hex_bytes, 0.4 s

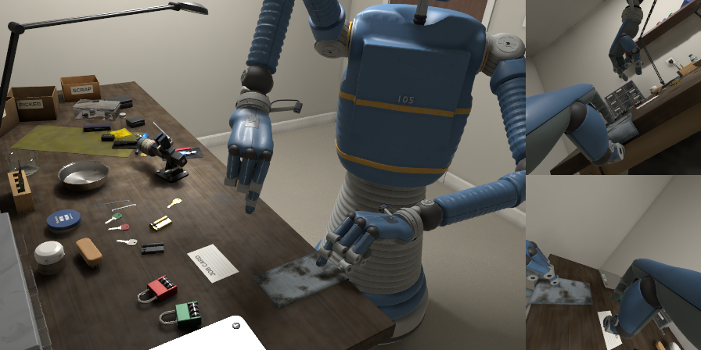R 4 608 958, -9 96 -26, -2 -26 -96, 25, tips 26 39 198, 28 110 200, 11 70 120, -19 65 106. L 216 760 905, -64 65 -41, 55 76 35, 36, tips 27 -32 198, 27 -118 200, 11 -70 119, -18 -64 106. Camera 763, 3 49 87, 100 -6 0

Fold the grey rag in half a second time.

8057F97FC800800800D5F8008008008008008008008008008008008007F5835826800800800B7B7FE83E8048007BE802800800800800800800
